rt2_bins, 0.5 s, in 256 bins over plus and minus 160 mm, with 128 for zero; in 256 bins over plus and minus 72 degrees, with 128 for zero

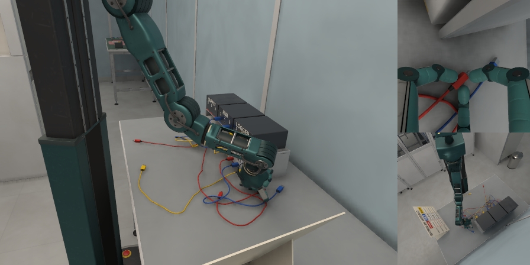R 514 33 9, 44 39 -81, 88 -38 29, 21, tips 0 -19 136, 16 9 137, -16 9 136. Base. Camera 328 -772 596, -6 90 -42, 100 8 3

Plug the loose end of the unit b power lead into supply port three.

0 125 125 126 128 128 128 219 128 128 128 128 128 128 128 128 128 128 128 128
